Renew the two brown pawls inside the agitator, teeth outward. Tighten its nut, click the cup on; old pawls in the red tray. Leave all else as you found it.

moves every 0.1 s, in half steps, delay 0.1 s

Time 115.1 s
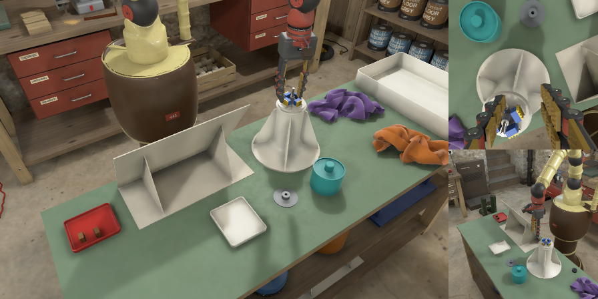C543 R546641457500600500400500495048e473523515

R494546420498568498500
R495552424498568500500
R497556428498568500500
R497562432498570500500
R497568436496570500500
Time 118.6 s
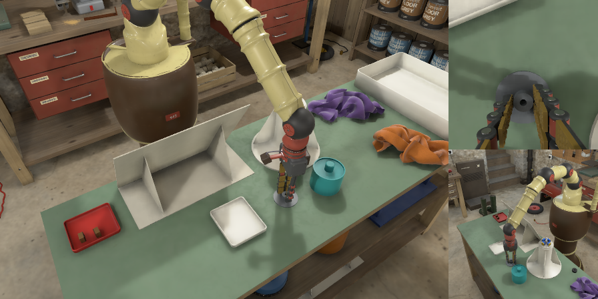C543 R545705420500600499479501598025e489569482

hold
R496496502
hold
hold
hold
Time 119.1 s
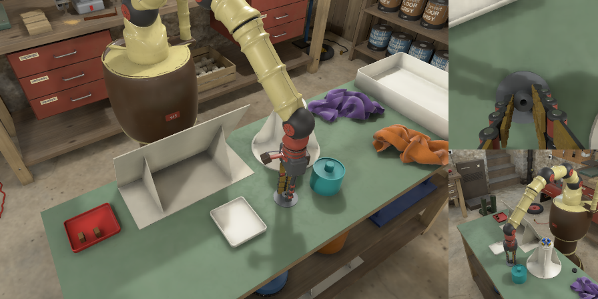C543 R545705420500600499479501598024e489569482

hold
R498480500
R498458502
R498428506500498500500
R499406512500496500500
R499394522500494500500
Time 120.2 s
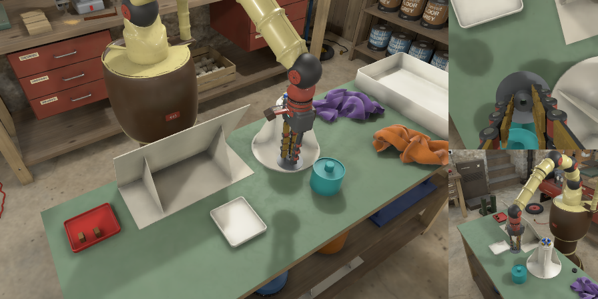C543 R547667431501600499469501595024e481540498

R505412574502488502500
R508416578502488502500
R508422584502488500500
R508426588502488500500
R508432594502488502500
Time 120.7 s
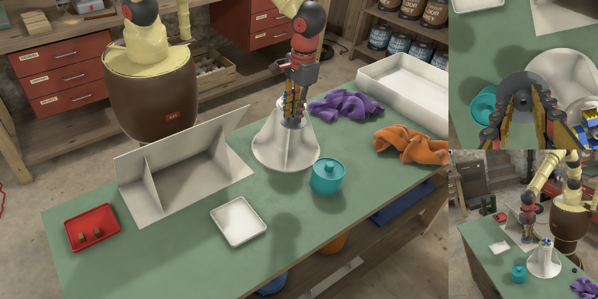C543 R549647450501600499460502592024e476527511

R508440594502490502500
R508456588502492500500
R506470578502494500500
R505492560502496500500
R502508540502496500500
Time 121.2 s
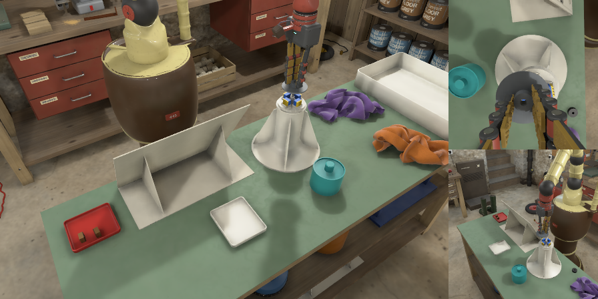C543 R552633473501600499453502588024e471518525

R501516520
R498514506
R496506502
hold
hold
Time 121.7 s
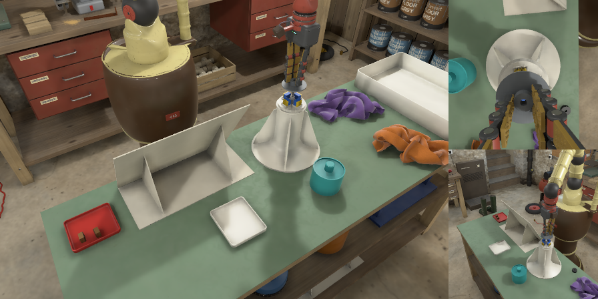C543 R553637478500600500451500587024e472518527

hold
R498498500
R498502500
R498506500
R498508500
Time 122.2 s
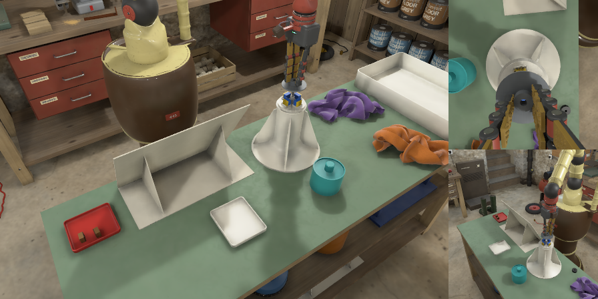C543 R553637478500600500451501587024e472518527

R498508500
R496506500
R496506502
R496508502
R496508500
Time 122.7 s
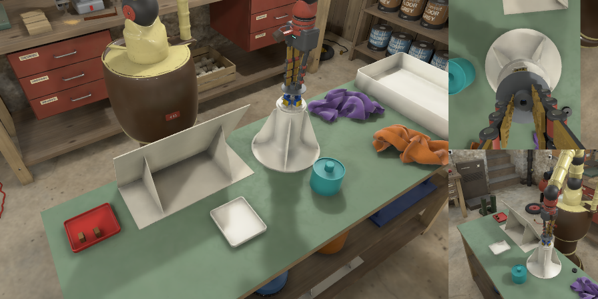C543 R553640478500600500451501587024e473519526

R498508500
R498508500
R496508502
R496508502
R496508502
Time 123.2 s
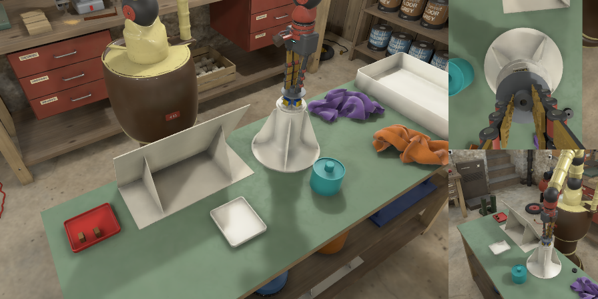C543 R553643478500600500451501587024e474520525

R496508500
R498508500
R498506500
R498506500
R496506500
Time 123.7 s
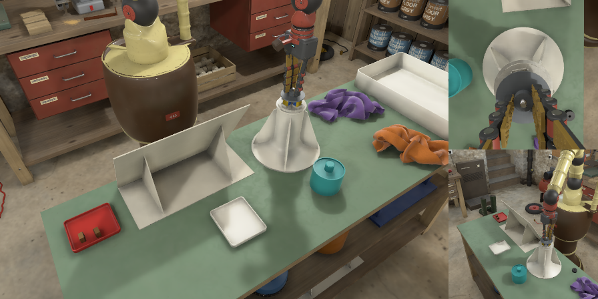C543 R553647478500600500451501587024e475521525

hold
R496500502
hold
hold
R498496500
hold
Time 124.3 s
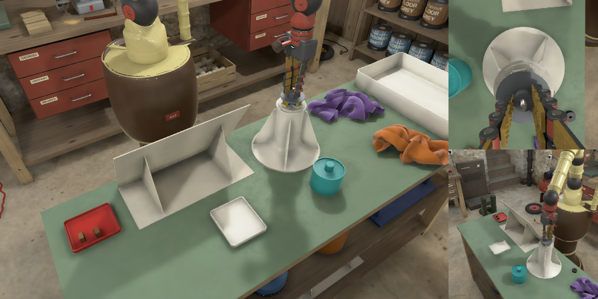C543 R553648478501600499451501587024e475522524

hold
hold
R496496502500500500524
hold
hold
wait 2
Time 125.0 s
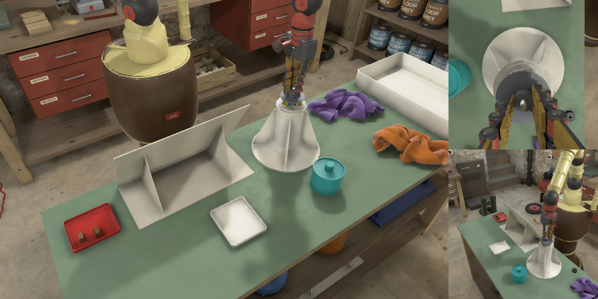C543 R553648478500600500451501587026e475522524

hold
hold
hold
hold
R496486500
R496472500
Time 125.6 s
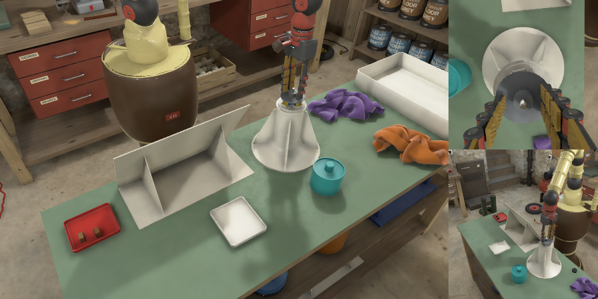C543 R553648478500600500451500587048e475522524

R498458502
R498452506500498500500
R505458526500492500500
R514470551500486500500
R521488575500478500500
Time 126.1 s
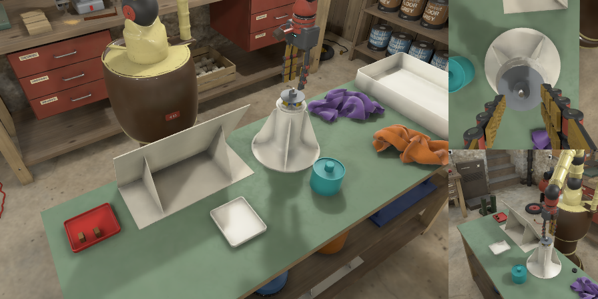C543 R553638481501600499449501586048e472518527

R526506589500472500500
R526526593500466500500
R526538591500462500500
R524550585502460500500
R522560579502458500500
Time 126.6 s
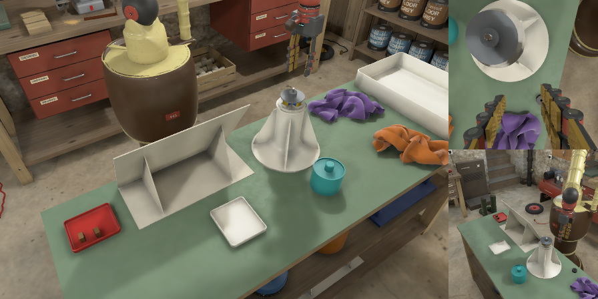C543 R562644506500600499425501566048e478520537

R519570573502456498500
R517576565502456498500
R515584555502456498500
R512590547502458498500
R508594536500462498500
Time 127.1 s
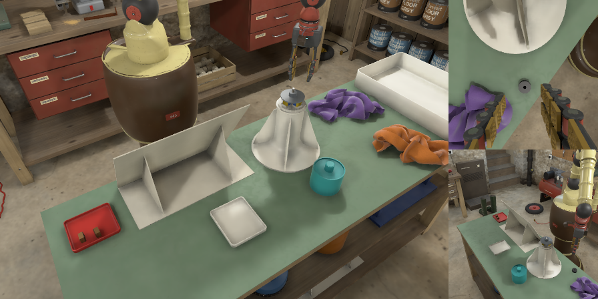C543 R567662523500600499406500534048e487527541

R507594528500466498500
R503588518502472498500
R500576510502478498500
R498560504500486498500
R498544500500492498500
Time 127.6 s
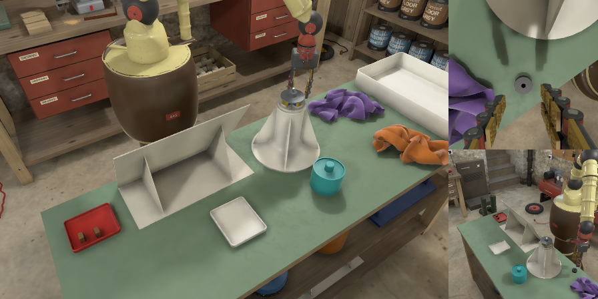C543 R570687530500600500400500505048e499540542

R498528500500496498500
R496518500
R496508500
hold
R498496500
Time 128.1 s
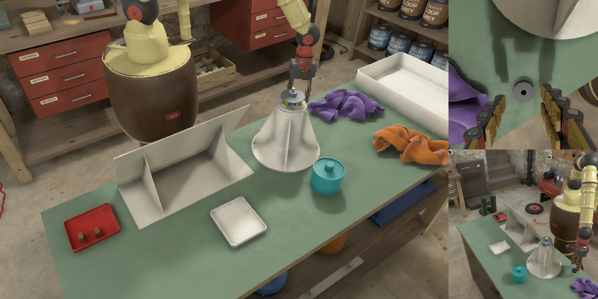C543 R570696530500600500400500501048e503545542

hold
hold
R496508500
R496524502
R496534502
R498532500
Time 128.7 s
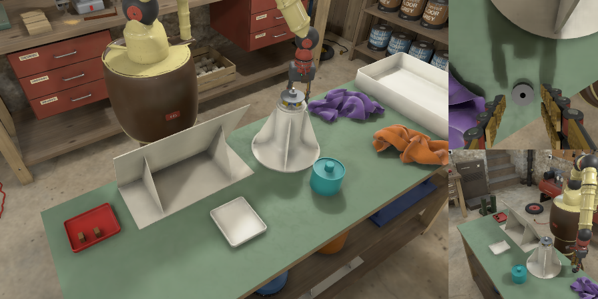C543 R569700530500600500400500501048e504547542

R498526500
R498516500
R496508500
hold
hold
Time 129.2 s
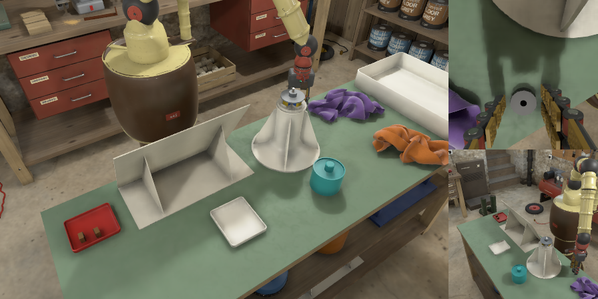C543 R569706530500600500400500501048e507551541

R498496502500500500460
R498496502500500500460
R498496500500500500460
R496496500
R496496500500500500460
R498496500500500500462
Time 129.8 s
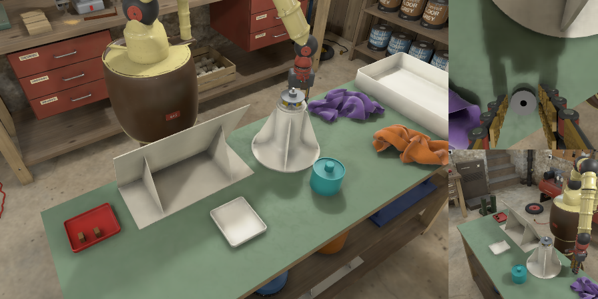C543 R569706530500600500400500501038e507552541

hold
hold
hold
hold
hold
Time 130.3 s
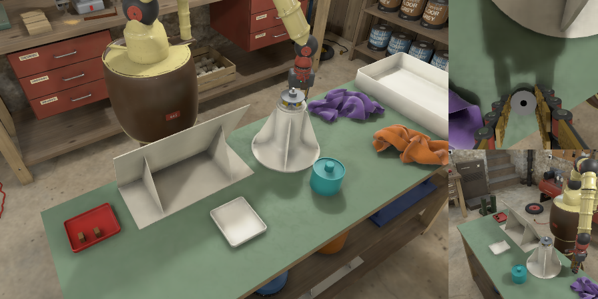C543 R569706530500600500400500501032e507552541

hold
R496480502
R496460500500498500500
R496432496500496500500
R496412492500492500500
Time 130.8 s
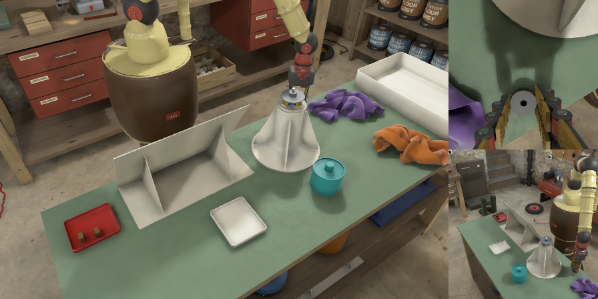C543 R569702530500600500400500500032e505549541

R493398484500488500500
R489396474500486500500
R486398465500484502500
R484400455500482502500
R482404449500482502500
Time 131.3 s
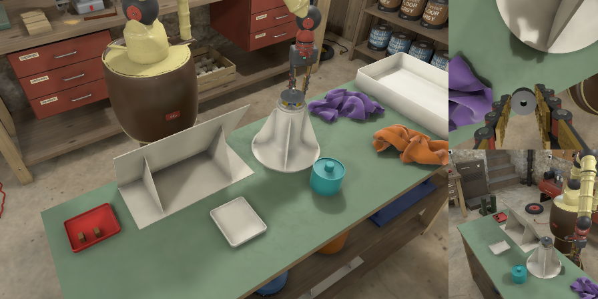C543 R567677524501600500401501489032e493533541

R479408443500480502500
R477412437500480500500
R477416431500480500500
R475418427498480502500
R472424423498482502500
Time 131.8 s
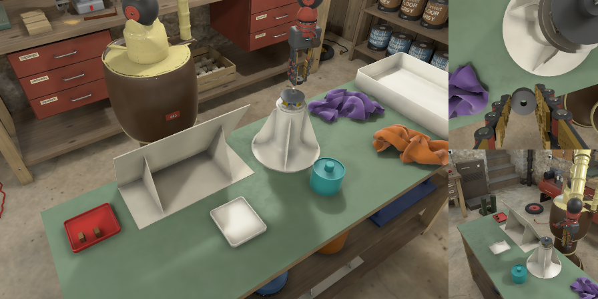C543 R562653508501600500404501471032e480522536

R472432419498484500500
R472442419500484500500
R475454425500488502500
R477468435498490502500
R482490451
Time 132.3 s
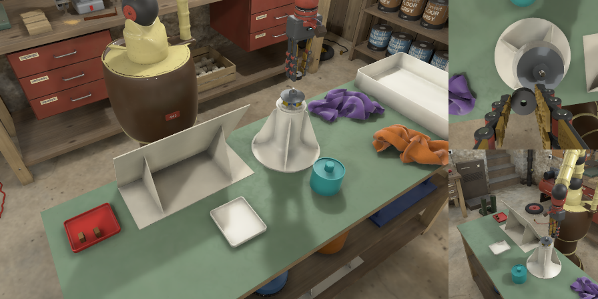C543 R555636487501600500410501457032e472518530

R487504469498496500500
R491512484
R496512496
hold
hold
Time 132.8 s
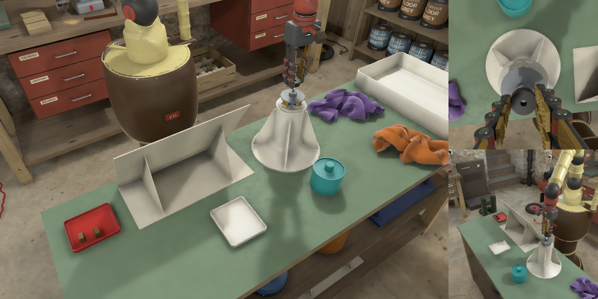C543 R553638478500600499411500454032e472519526

R496496500
hold
hold
hold
R496498502
R496504502
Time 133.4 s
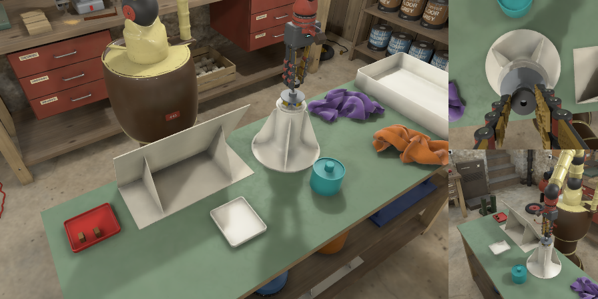C543 R553638478500600499411500454032e472519526

R496506502
R496508500
R496506500
R496506500
R498504502
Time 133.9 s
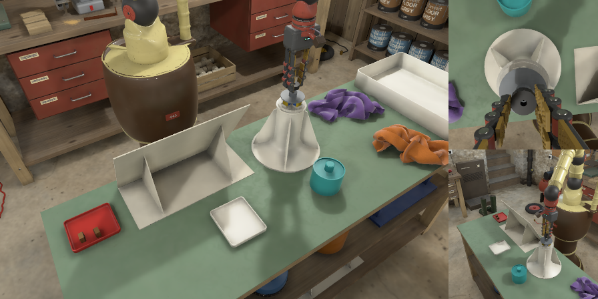C543 R552641479500600499411500454032e473519526

R498506502
R496506500
R496506500
R496504500
hold
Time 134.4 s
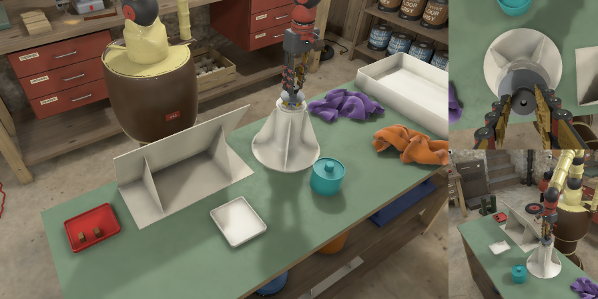C543 R552643478500600499411500454032e474520526

R498500502
hold
hold
R498500502500544500500
R498500502500588500500
R498500502500604498500
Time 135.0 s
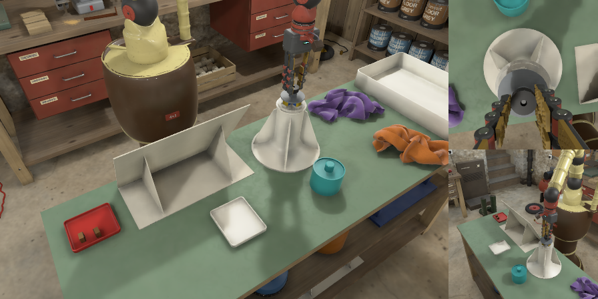C543 R553643478500600499406500466032e474520525

R496500502500606498500
R496500502500608500500
R496500502500608500500
R496500502500606498500
R496500502500606498500
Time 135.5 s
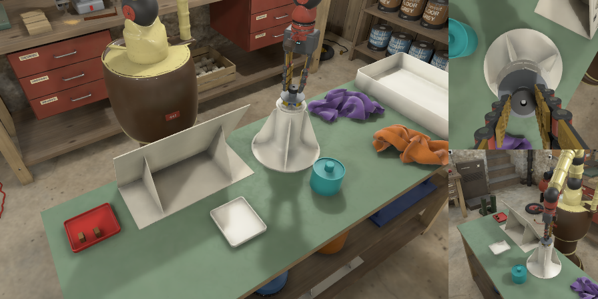C543 R553643478500600499426501567032e474520525

R496500502500606500500
R496500502500606500500
R496500502500608500500
R496500504500608500500
R496500504498606500500
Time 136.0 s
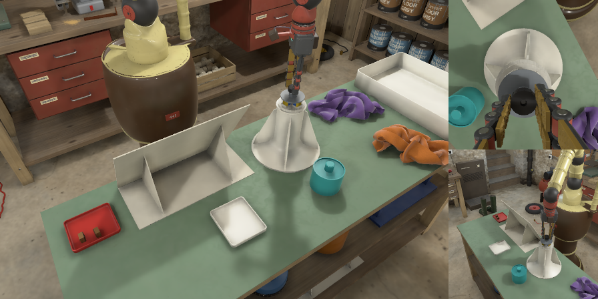C543 R553643478500600500506500600032e474520525

R498500504498606500500
R498500504500606500500
R498500504500606500500
R498500502500608500500
R498500502500608500500
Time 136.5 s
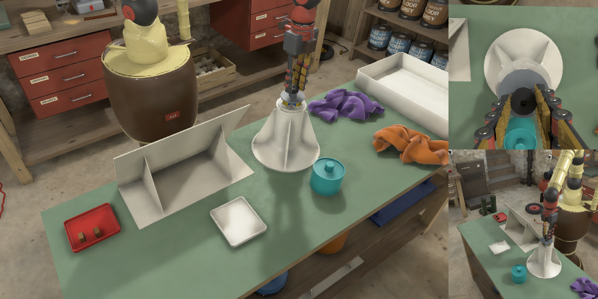C543 R552643478500600500587500550032e474521525

R498500502500606500500
R498500502500606500500
R498500502500606500500
R498500502500606500500
R498500502500608500500
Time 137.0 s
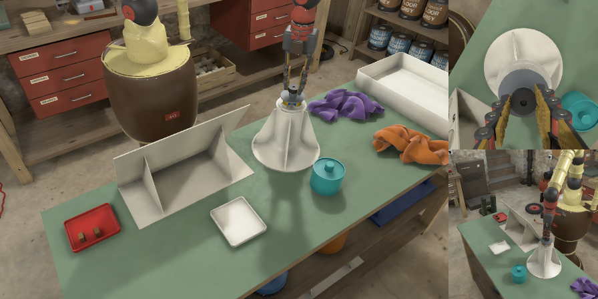C543 R552643478501600500589499455032e474521525

R498500502500608500500
R498500502500606500500
R498500502500598500511
R498500500500562500500
R498500500500524500500
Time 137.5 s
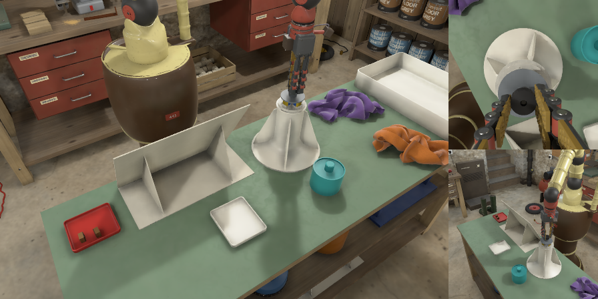C543 R552643479501600499513499401032e474520525

hold
hold
hold
R496496502
hold
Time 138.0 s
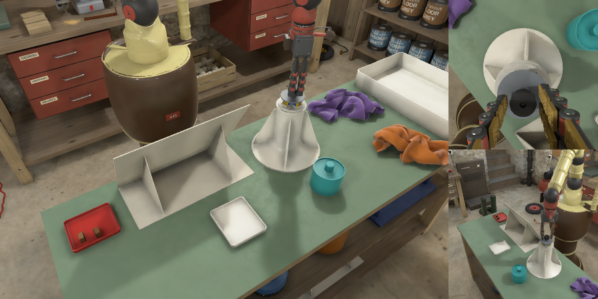C543 R553644478500600499502499400043e474521525

hold
hold
R496496500500456500500
R496496500500412500500
R496496502500396500500
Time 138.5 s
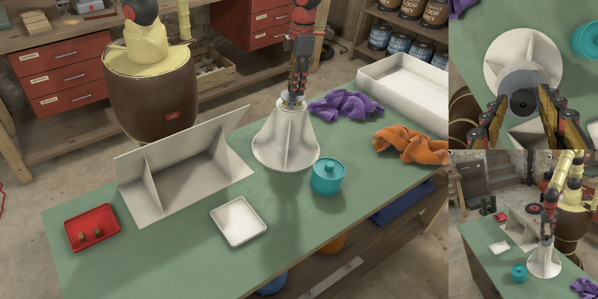C543 R553644478500600499525499403043e474521525

R496496502500394500500
R498496500500394500500
R498496500500396500500
R496496500500396500500
R496496500500394500500
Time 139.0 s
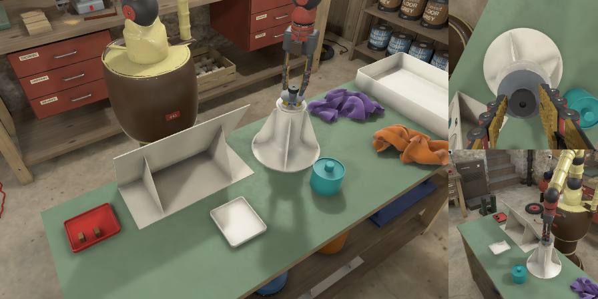C543 R553644479500600499595499467043e474521525

R496496500500394500500
R498496502500396500500
R498498502500396500500
R496498500500394500500
R496496500500394500500
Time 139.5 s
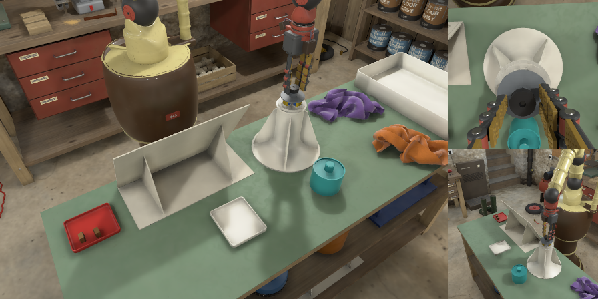C543 R553644479501600499579500562043e474521526

R496496500500396500500
R498496500500396500500
R498496500500394500500
R498496502500394500500
R496496502500396500500
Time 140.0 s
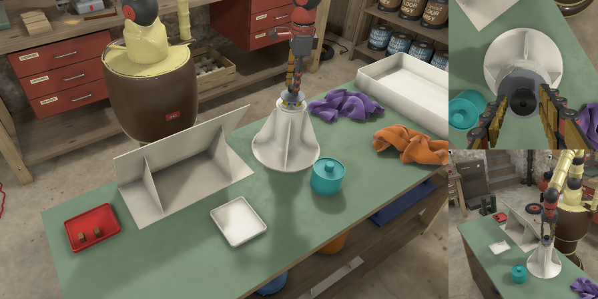C543 R553644478500600500491501600043e474521525

R496496502500396500500
R496496500500396500500
R498496500500394500500
R498496500500394500500
R496496502500396500500
